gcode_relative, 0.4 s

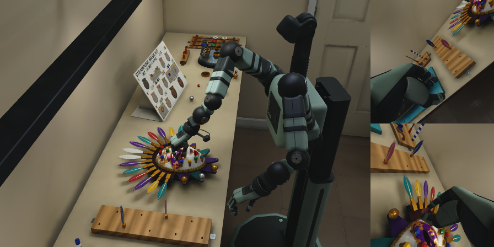R 529 65 168, 1 0 -100, 99 15 1, 5, tips 13 26 105, 13 51 105, 6 37 55, -8 35 48. L 353 440 239, 0 0 -100, -98 18 0, 27, tips 13 -20 104, 18 -58 105, 3 -59 105, -10 -59 102. Base. Camera 615 1319 1249, -7 -80 -59, -99 10 -1

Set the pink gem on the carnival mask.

T1 G91 G1 X0.0 Y-1.5 Z0.1 A0.0 B0.0 C0.0 S0.0
T2 G91 G1 X-0.1 Y-1.6 Z0.7 A0.0 B0.0 C0.0 S26.3
M100 (base) 4.8 -69.2 0.0
